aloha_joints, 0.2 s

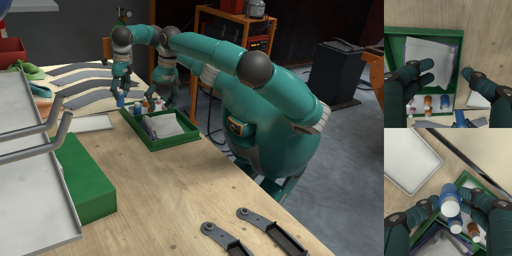R joints 121 97 -73 108 -75 102 7, 461 -367 104, 4 -9 -100, -84 -55 1, 23, tips 0 -20 145, 12 20 146, -12 22 146. L joints 153 29 -88 81 -57 85 76, 427 -127 154, 8 -7 -99, 99 -12 9, 39, tips 0 29 145, 12 -28 146, -12 -28 146. Torso joints 374. Base. Camera 978 697 654, -56 -66 -51, -79 61 7
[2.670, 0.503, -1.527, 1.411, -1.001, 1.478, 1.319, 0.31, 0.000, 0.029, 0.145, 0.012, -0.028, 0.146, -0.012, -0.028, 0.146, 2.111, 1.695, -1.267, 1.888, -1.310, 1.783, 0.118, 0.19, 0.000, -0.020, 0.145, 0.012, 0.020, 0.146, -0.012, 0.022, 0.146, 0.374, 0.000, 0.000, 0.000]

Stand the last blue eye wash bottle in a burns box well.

[2.671, 0.503, -1.528, 1.411, -1.001, 1.479, 1.320, 0.31, 0.000, 0.028, 0.145, 0.012, -0.027, 0.146, -0.012, -0.028, 0.146, 2.104, 1.766, -1.247, 1.987, -1.269, 1.783, 0.158, 0.07, 0.000, -0.009, 0.141, 0.012, 0.012, 0.143, -0.012, 0.012, 0.143, 0.374, 0.000, 0.000, 0.000]
